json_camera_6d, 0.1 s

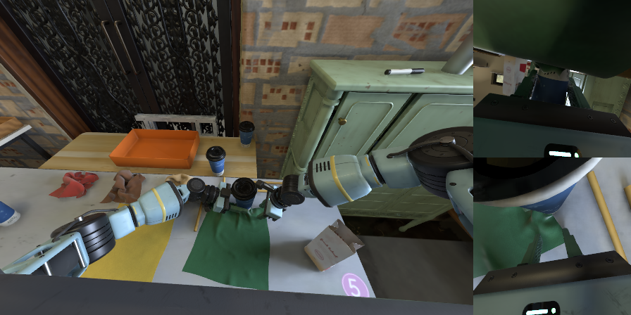R 101 219 642, -36 58 73, 27 -69 67, 40. L 33 187 648, 93 30 22, 6 -71 70, 58. Base. Head 3 45. Camera 628, 0 -71 -71
{"right": {"position": [0.101, 0.219, 0.642], "rotation": [-0.893, -0.442, -0.090, 0.273, -0.688, 0.672], "gripper": 0.040}, "left": {"position": [0.033, 0.187, 0.648], "rotation": [-0.371, 0.637, 0.676, 0.063, -0.709, 0.703], "gripper": 0.058}, "base": [0.000, 0.000, 0.000], "head": [0.054, 0.786]}

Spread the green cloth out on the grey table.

{"right": {"position": [0.101, 0.222, 0.645], "rotation": [-0.893, -0.442, -0.090, 0.273, -0.687, 0.673], "gripper": 0.040}, "left": {"position": [0.033, 0.186, 0.647], "rotation": [-0.369, 0.638, 0.676, 0.063, -0.709, 0.703], "gripper": 0.052}, "base": [0.000, 0.000, 0.000], "head": [0.054, 0.786]}
